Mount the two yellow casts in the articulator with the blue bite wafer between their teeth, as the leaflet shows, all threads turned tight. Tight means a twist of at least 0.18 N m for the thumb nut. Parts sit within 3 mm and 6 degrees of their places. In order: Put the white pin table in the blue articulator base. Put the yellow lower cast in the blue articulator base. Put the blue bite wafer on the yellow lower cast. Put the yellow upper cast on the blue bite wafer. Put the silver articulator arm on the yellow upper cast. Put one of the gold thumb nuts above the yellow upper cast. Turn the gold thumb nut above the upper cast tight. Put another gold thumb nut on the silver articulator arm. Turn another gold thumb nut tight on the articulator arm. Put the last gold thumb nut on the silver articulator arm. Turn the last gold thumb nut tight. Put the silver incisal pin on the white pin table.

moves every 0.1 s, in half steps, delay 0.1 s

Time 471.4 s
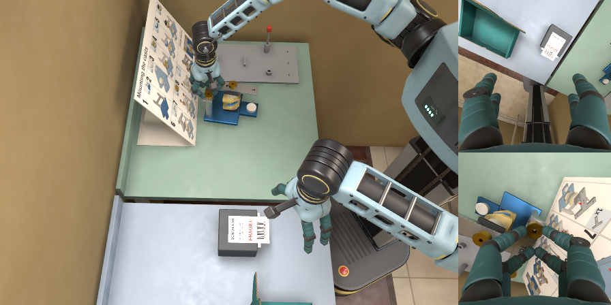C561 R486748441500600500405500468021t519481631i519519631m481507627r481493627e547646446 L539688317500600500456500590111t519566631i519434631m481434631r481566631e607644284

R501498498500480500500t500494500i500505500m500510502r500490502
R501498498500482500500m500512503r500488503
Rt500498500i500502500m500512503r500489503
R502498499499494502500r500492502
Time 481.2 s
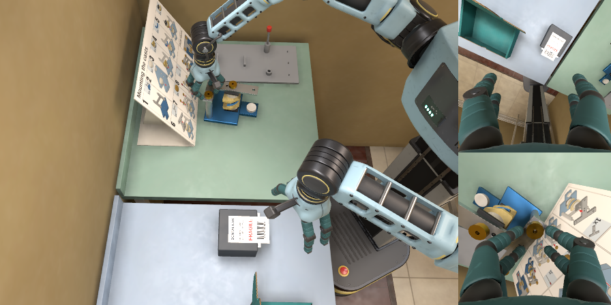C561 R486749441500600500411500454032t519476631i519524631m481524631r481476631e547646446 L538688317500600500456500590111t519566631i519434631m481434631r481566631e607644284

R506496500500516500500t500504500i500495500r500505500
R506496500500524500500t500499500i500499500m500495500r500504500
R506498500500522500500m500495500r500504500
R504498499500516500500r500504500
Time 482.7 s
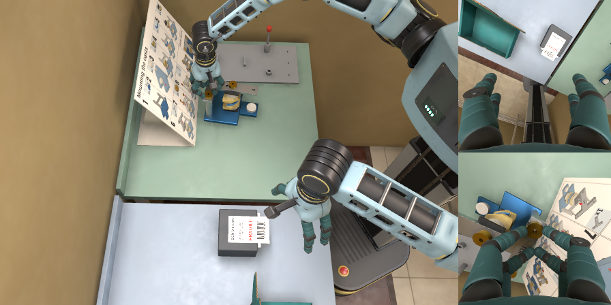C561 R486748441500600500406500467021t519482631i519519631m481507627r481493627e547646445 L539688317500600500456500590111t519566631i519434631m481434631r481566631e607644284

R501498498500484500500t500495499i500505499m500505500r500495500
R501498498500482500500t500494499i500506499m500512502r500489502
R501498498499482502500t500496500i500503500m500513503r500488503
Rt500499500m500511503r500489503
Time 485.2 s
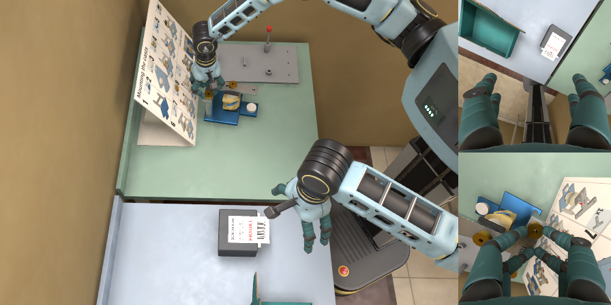C561 R486749441500600500405500468019t519483631i519519630m481506627r481493627e547645445 L539688317500600500456500590111t519566631i519434631m481434631r481566631e607644284

R501498498500488500500t500497500i500503500m500503500r500497500
R501498498500484500500t500495500i500505500m500505500r500495500
R501498498500480500500t500494500i500506500m500512502r500489502
R502498499500482500500i500502500m500513503r500488503
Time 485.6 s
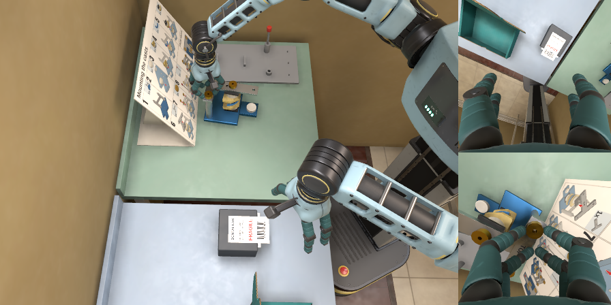C561 R486748441500600500408500461027t519479631i519523631m481510627r481490627e547646445 L539688317500600500456500590111t519566631i519434631m481434631r481566631e607644284

R502498499t500499500m500511503r500489503
Rm500507502
Rm500504501r500496501
Rm500503501
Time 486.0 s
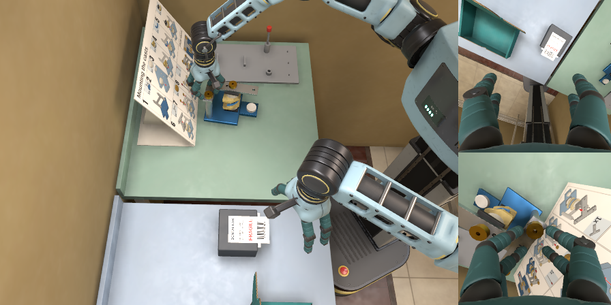C561 R486748441500600500411500455031t519476631i519524631m481522630r481478630e547646446 L539688317500600500456500590111t519566631i519434631m481434631r481566631e607644284

Rr500498501
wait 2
Rt500505500i500490500m500495500r500505500
R504496499500506500500
R506496500500516500500i500496500m500495500r500505500
R508498500502524501500t500505500i500501500m500495500r500505500
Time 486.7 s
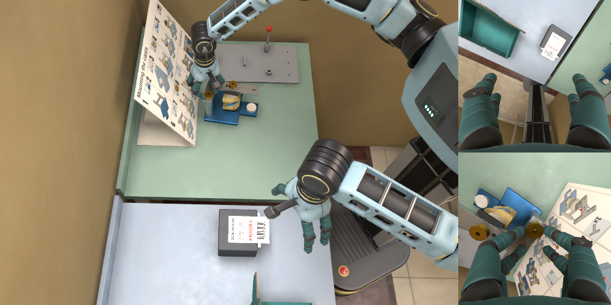C561 R486748441500600500410500457023t519480631i519519632m481520631r481480631e547646445 L538688317500600500456500590111t519566631i519434631m481434631r481566631e607644284

R508498500502522501500t499500500m500495500r500505500
R506498500500514500500t500503499i500492498m500495499r500505499
Rt500506497i500484495m500491496r500509496
Rt500510496i500479492m500487494r500513494
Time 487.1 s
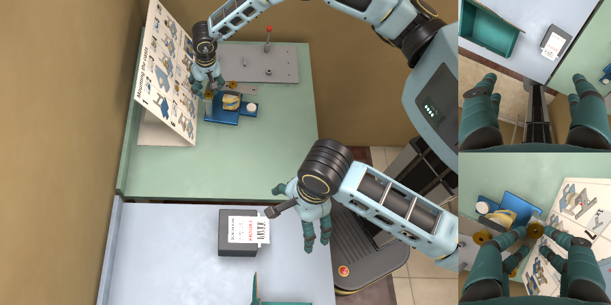C561 R486748441500600500406500467023t518481631i519521631m481515631r481484631e547645445 L539688317500600500456500590111t519566631i519434631m481434631r481566631e607643284

Ri500481493
Rt500511497m500492497r500508497
hold
hold
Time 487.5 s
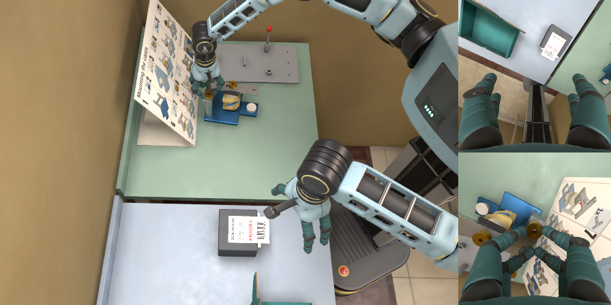C561 R486748441500600500405500468019t519482631i519518631m481506627r481494627e547646445 L538688317500600500456500590111t519566631i519434631m481434631r481566631e608644284

hold
R504496499499498502500t500508497i500486495m500497498r500503498
R504496499499496502500t500503499i500495498m500499499r500501499
R502496499500490500500t500499500i500501500m500501500r500499500
R501496498502484501500t500496500i500503500m500503500r500497500
R501498498502480501500t500495500i500504500m500505501r500495501
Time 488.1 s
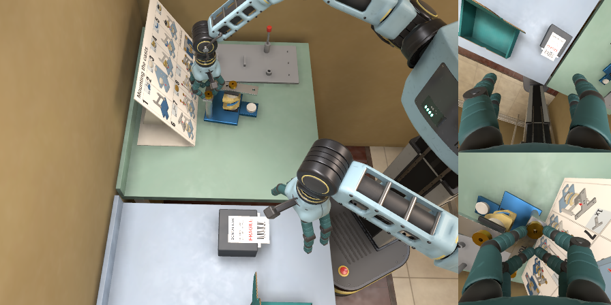C561 R486748441500600500406500466021t519482631i519520631m481507627r481493627e547645445 L538688317500600500456500590111t519566631i519434631m481434631r481566631e608643284

R501498498500480500500t500493500i500505499m500512502r500489502
R502498499500486500500t500497500i500503500m500513503r500488503
Rm500511503r500489503
R502498499m500507502r500492502
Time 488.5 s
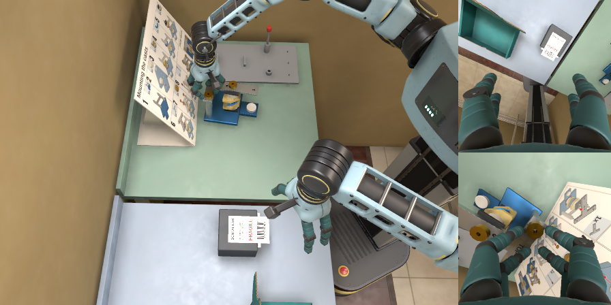C561 R486748441500600500411500455032t519475631i519524631m481518629r481483629e547646445 L539688317500600500456500590111t519566631i519434631m481434631r481566631e607644284

Rm500504501
hold
hold
R504498499500504500500t500510500i500494499m500496500r500504500
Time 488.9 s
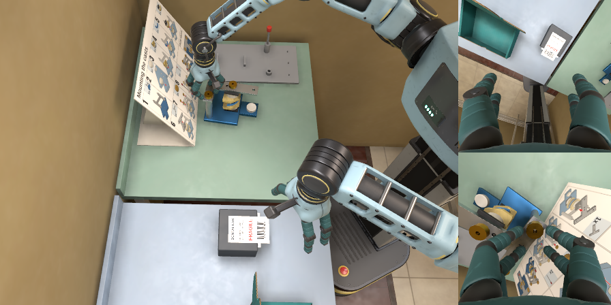C561 R486748441500600500411500455032t519476631i519524631m481523631r481477631e547646445 L539688317500600500456500590111t519566631i519434631m481434631r481566631e607644284

R504498499500508500500
R506498500500516500500t500504500i500494500
R506496500499524502500t500499500i500499500m500496500r500504500e498502501
R506498500500522500500i500501500m500496500r500504500
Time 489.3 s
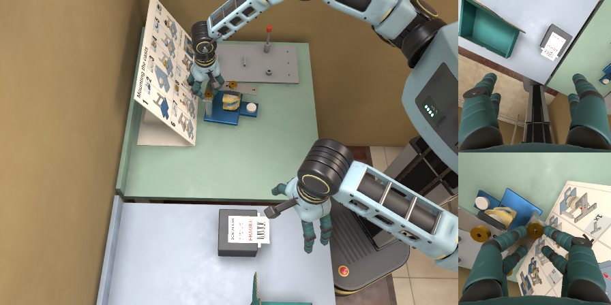C561 R486748441500600500407500462023t519481631i519521631m481519631r481481631e547646445 L539688317500600500456500590111t519566631i519434631m481434631r481566631e607643284

R506498500500514500500t500499500
R506498500500506500500t500503499i500496499
Rt500508498i500489497m500493498r500507498
Rt500512496i500483494m500487495r500513495
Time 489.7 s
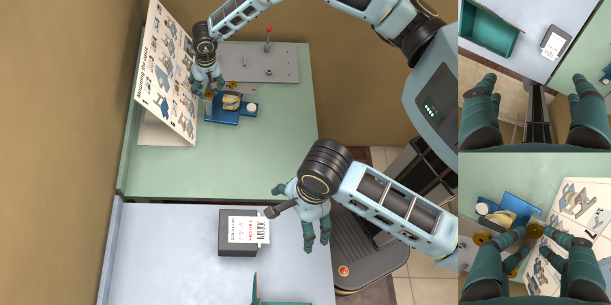C561 R486748441500600500405500468022t519482631i519520631m481515630r481485630e547645446 L538688317500600500456500590111t519566631i519434631m481434631r481566631e607643284

Rt500511496i500482494m500487494r500513494
Rt500511496i500482493m500490495r500510495
R502496499i500482494m500495498r500506498
Rr500505498
Rt500508498i500486496m500496499r500504499
R502496499500498500500t500503499i500495498m500499499r500501499
R502496499500496500500t500499500i500501500m500501500r500499500
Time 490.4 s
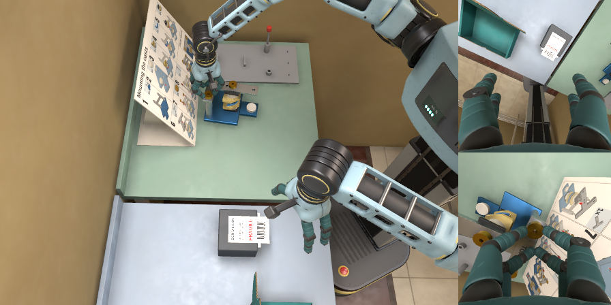C561 R486748441500600500405500468020t519483631i519519631m481506627r481494627e547645446 L539688317500600500456500590111t519566631i519434631m481434631r481566631e607643284

R502498499500490500500t500497500i500504500m500503500r500497500
R501498498500484500500t500496500i500505500m500505500r500495500
R501498498500480500500t500494500i500506500m500511502r500489502
R501498498500480500500t500496500i500503500m500512503r500488503
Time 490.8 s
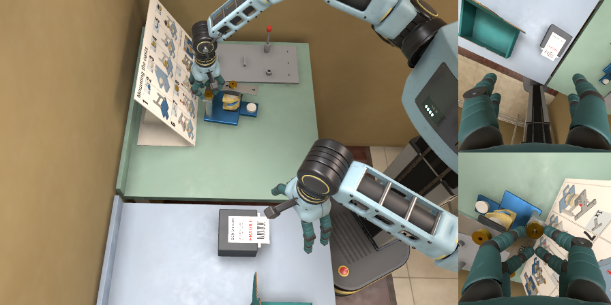C561 R486748441500600500407500463026t519480631i519522631m481509627r481491627e547646446 L539688317500600500456500590111t519566631i519434631m481434631r481566631e607643284

Rt500498500i500501500m500511503r500489503
Ri500499500m500508502r500492502
hold
hold
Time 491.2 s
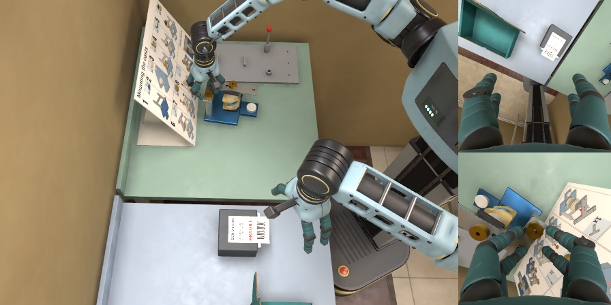C561 R486748441500600500410500455033t519476631i519525631m481521630r481479630e547646446 L538688317500600500456500590111t519566631i519434631m481434631r481566631e607643284

R504496499499502502500t500505500i500495500m500496501r500504501
R504496499499506502500i500495500m500496500r500504500
R506496500500516500500t500505500i500495500m500496500r500504500
R508498500500524500500t500505500i500495500m500495500r500505500
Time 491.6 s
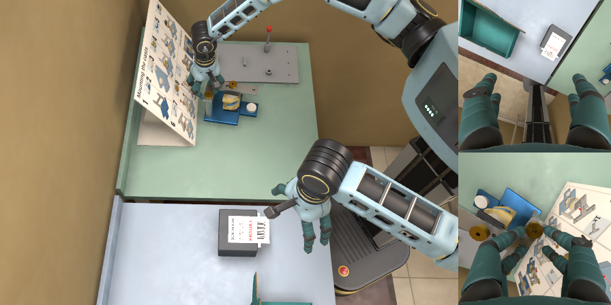C561 R486748441500600500410500457024t519480631i519521631m481520631r481480631e547646446 L539688317500600500456500590111t519566631i519434631m481434631r481566631e607643284

R506498500500520500500t500501500i500499500m500495500
Rt500502500i500497499m500498500r500502500
Rt500505498i500490497m500494498r500506498
Rt500510496i500484494m500489495r500512495
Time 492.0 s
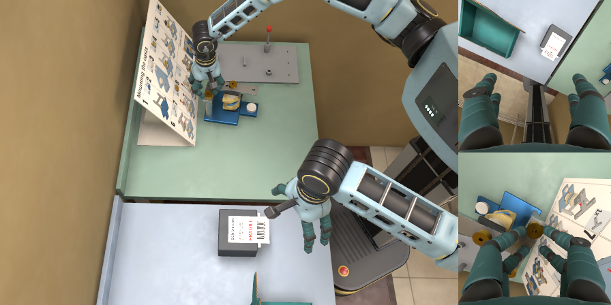C561 R486748441500600500406500467022t519481631i519519631m481515631r481484631e547645446 L539688317500600500456500590111t519566631i519434631m481434631r481566631e607643284

Rt500511495i500483493m500487494r500513494
Rt500512496i500482493m500489495r500511495
hold
Rt500509498i500487496m500496499r500503499
Rt500503499i500496499m500499500r500501500
R504496499500496500500t500499500i500501500m500502500r500499500
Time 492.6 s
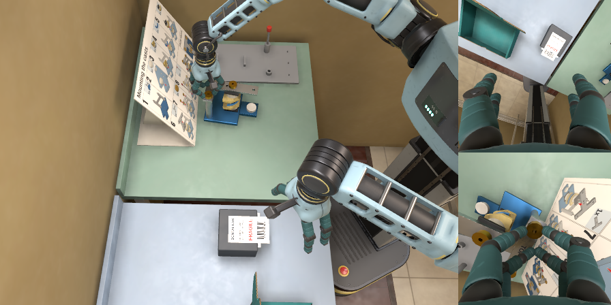C561 R486748441500600500406500467020t519482631i519519631m481506627r481493627e547645446 L539688317500600500456500590111t519566631i519434631m481434631r481566631e607643284

R502498499500490500500t500497500i500503500m500504500r500497500
R501498498500482500500t500495499i500505499m500505500r500495500
R501498498500480500500
R501498498500480500500t500498500i500502500m500507502r500492502
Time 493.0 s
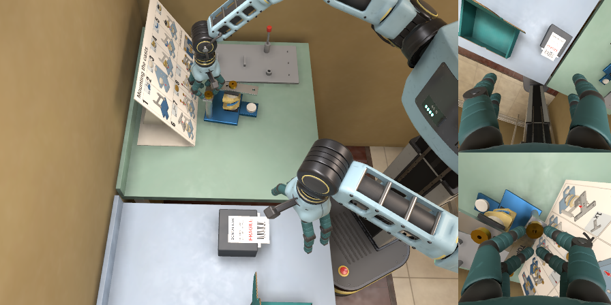C561 R486748441500600500409500459029t519478630i519523631m481511627r481489627e547646446 L538688317500600500456500590111t519566631i519434631m481434631r481566631e607643284

Rm500509503r500491503
Rt500500501m500510503r500490503
Rm500508502r500492502
Rt500499500
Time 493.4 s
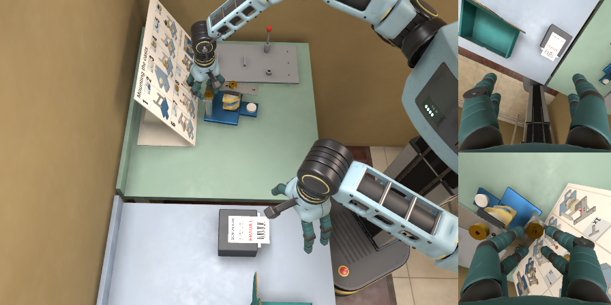C561 R486748441500600500411500454030t519477631i519523631m481520630r481480630e547646446 L539688317500600500456500590111t519566631i519434631m481434631r481566631e607643284

Rm500503501r500497501
Rm500502501r500498501
hold
Rt500504500i500495500m500495500r500504500
R504496499502502501500r500505500
R504496499502506501500t500504500i500495500r500505500
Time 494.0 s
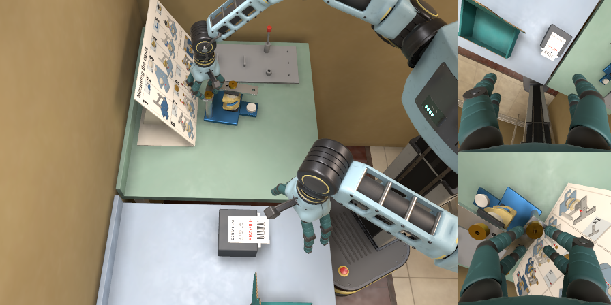C561 R486748441500600500411500454027t519478631i519522631m481521631r481478631e547646446 L539688317500600500456500590111t519566631i519434631m481434631r481566631e607643284

R506498500500516500500t500504500i500498500m500495500r500505500
R508498500500524500500t500504500i500500499m500496500r500505500
R508498500500522500500t500502500i500495499m500496499r500504499
R506498500500514500500t500505498i500488496m500492497r500509497
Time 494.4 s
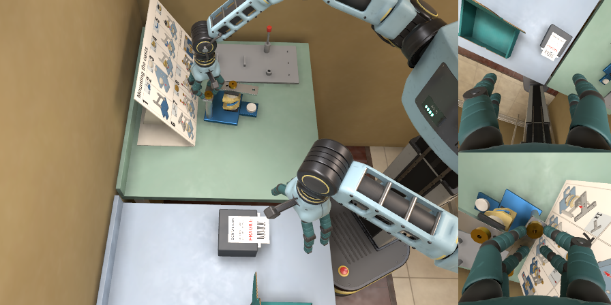C561 R486748442500600500406500465023t519481631i519520631m481515631r481485631e547646445 L539688317500600500456500590111t519566631i519434631m481434631r481566631e607643284

Rt500509496i500482493m500487494r500513494
hold
Rt500511497i500482494m500490496r500509496
Rm500494498
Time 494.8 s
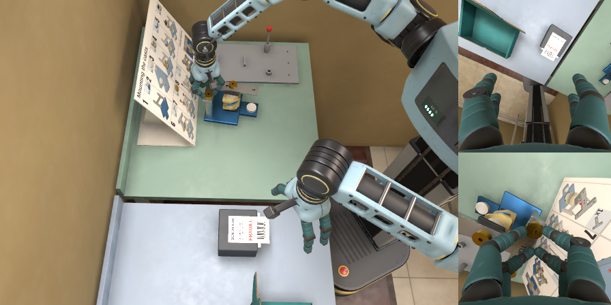C561 R486748441500600500406500467019t519482631i519518631m481506627r481494627e547646445 L539688317500600500456500590111t519566631i519434631m481434631r481566631e607643284

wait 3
Rt500505498i500491497m500497499r500503499
R502498499499496502500t500500499i500501500m500500499r500500499
R502498499499488502500t500498500i500502500m500502500r500498500
R501496498500482500500t500496500i500504500m500504500r500496500
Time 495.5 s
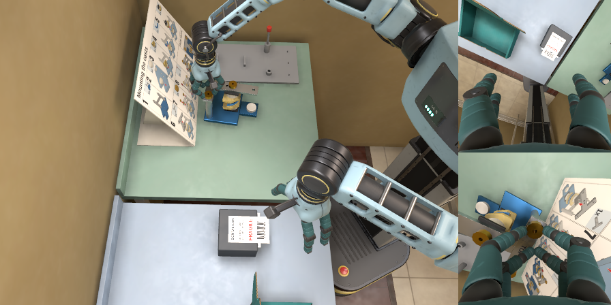C561 R486748441500600500406500465023t519481631i519520631m481507627r481492627e547645446 L539688317500600500456500590111t519566631i519434631m481434631r481566631e607643284

R501496498500480500500t500494501i500506500m500511502r500490502
R501498498502482501500m500513503r500488503
R502498499502488501500t500498500i500502500m500512503r500489503
R502498499m500508502r500492502
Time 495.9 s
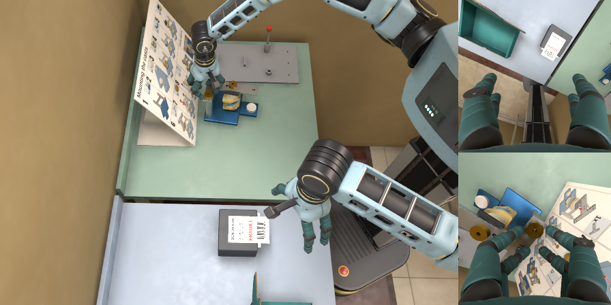C561 R486748441500600500411500455033t519476631i519525631m481518630r481482630e547646446 L538688317500600500456500590111t519566631i519434631m481434631r481566631e607643284

R502498499500498500500i500499500m500505501r500495501
Rm500503501
Rr500498501
hold
Rm500501500
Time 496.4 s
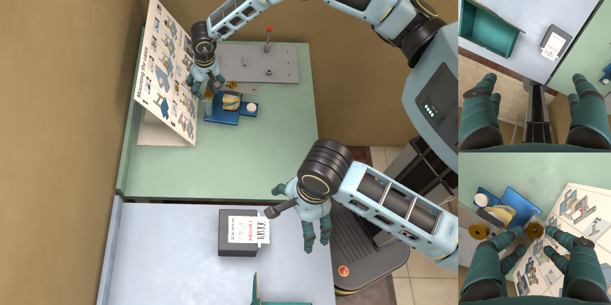C561 R485748441500600500411500454031t519476631i519524631m481523631r481477631e547646446 L539688317500600500456500590111t519566631i519434631m481434631r481566631e607643284

R504496499t500505500i500494500m500495500r500505500
R504496499500502500500
R506496500500506500500m500495500r500506500
R506498500500516500500t500505500i500494500m500495500r500505500
R508498500500524500500t500502499i500495498m500497499r500503499
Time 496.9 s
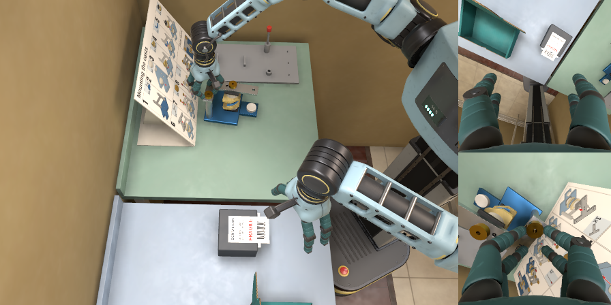C561 R486748441500600500410500457023t519481631i519520632m481518631r481482631e547646446 L539688317500600500456500590111t519566631i519434631m481434631r481566631e607643284

R508498500500522500500t500506498i500489496m500491497r500508497
R506498500500516500500t500509496i500484493m500487494r500513494
Rt500510496i500483493m500487494r500513494
Rt500511497i500482494m500490496r500510496
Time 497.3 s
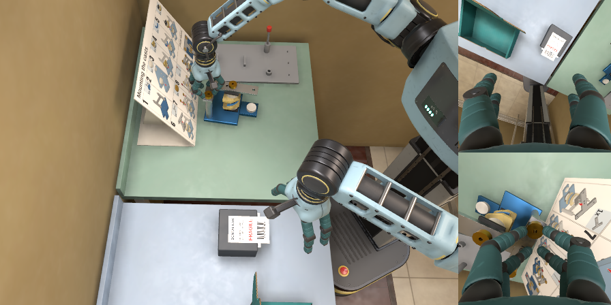C561 R486748441500600500405500468020t519482630i519518631m481507627r481493627e547645445 L538688317500600500456500590111t519566631i519434631m481434631r481566631e607643284

hold
hold
R504496499499498502500t500505498i500491497m500498499r500502499
R502498499499494502500t500500499i500500499m500500499r500500499
R502498499500488500500t500497500i500502500m500502500r500498500
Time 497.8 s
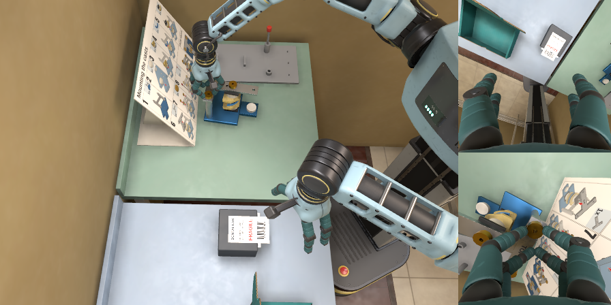C561 R486748441500600500406500467020t518482631i519519631m481506627r481493627e547645445 L539688317500600500456500590111t519566631i519434631m481434631r481566631e608643284

R501498498500484500500t500496500i500504500m500504500r500496500
R501496498500482500500t500496500m500505500r500496500
R501498498500482500500m500504500
Rm500508502r500491502
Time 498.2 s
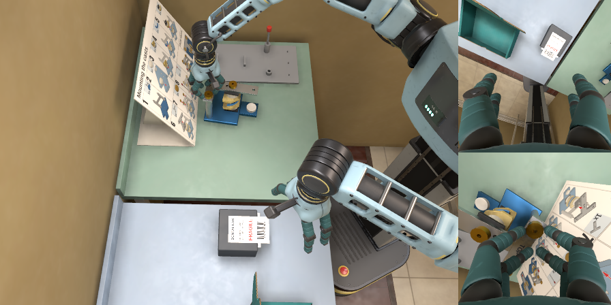C561 R486748441500600500409500459028t518478631i519523631m481510627r481490627e547646446 L539688317500600500456500590111t519566631i519434631m481434631r481566631e607643284

Rm500510503r500490503
Rt500499501m500510504r500490504
Rm500508503r500493503
Rr500495502
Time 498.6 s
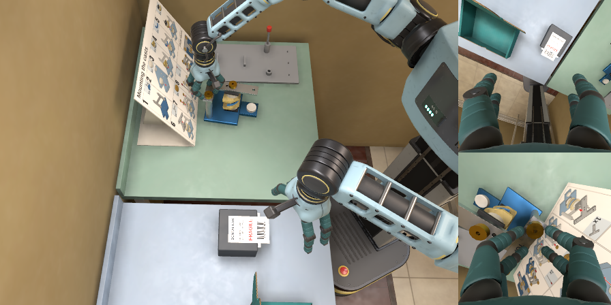C561 R486748441500600500411500455030t518477631i519523631m481521630r481480630e547646446 L539688317500600500456500590111t519566631i519434631m481434631r481566631e607643284

hold
Rr500498500
Rt500506500i500494500m500495500r500505500
R504496499500502500500
R504496499500506500500t500506500
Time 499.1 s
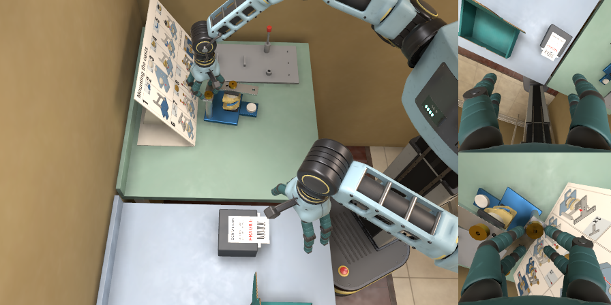C561 R486748441500600500411500455024t518480632i519521632m481520631r481480631e547646446 L539688317500600500456500590111t519566631i519434631m481434631r481566631e607643284

R506498500500516500500t500501500i500499500m500495500r500505500
R508498500502524501500t500504499i500494498m500497499r500504499
R506498500502522501500t500508497i500488496m500491497r500509497
R506498500500514500500t500512495i500482493m500487494r500514494
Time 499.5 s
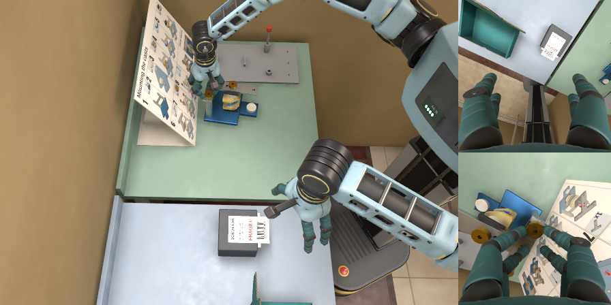C561 R486748441500600500406500465021t518482631i519520631m481515630r481485630e547645445 L539688317500600500456500590111t519566631i519434631m481434631r481566631e607643284

Ri500482493m500487494
Rt500512496i500481493m500490496r500510496
Rm500495498r500505498
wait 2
R502496499500498500500t500509497i500486495m500497499r500503499
R502496499500496500500t500503499i500495499m500499500r500501500
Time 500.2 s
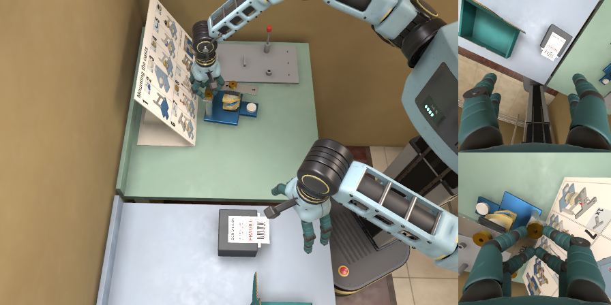C561 R486748442500600500405500468019t518483631i519519631m481507627r481494627e547645445 L538688317500600500456500590111t519566631i519434631m481434631r481566631e607643284

R502496499500490500500t500499500i500501500m500501500r500499500
R501496498499484502500t500497500i500503500m500503500r500497500
R501498498499480502500t500495500i500505500m500505500r500495500
R501498498500480500500t500494500i500506499m500511502r500488502
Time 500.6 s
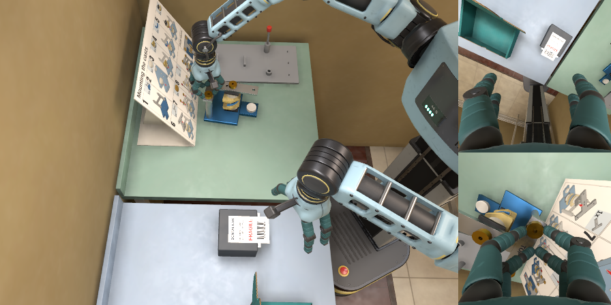C561 R486748441500600500408500462024t518480631i519521631m481508627r481492627e547646446 L539688317500600500456500590111t519566631i519434631m481434631r481566631e607643284

Ri500503500m500512503r500487503
Rt500498500m500511503r500489503
Ri500499500r500493502
Rt500501500m500504501r500496501
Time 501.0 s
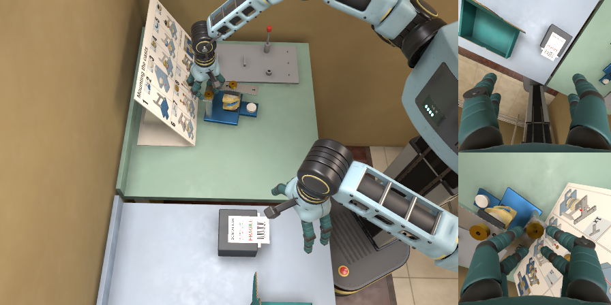C561 R486748441500600500411500455033t518475631i519525631m481520630r481480630e547646446 L538688317500600500456500590111t519566631i519434631m481434631r481566631e607643284

Rm500503501
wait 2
R504496499501502502500t500505500i500495500m500496500r500504500
R504498499501506502500m500495500
R506498500500516500500t500505500i500495500r500504500e501504502
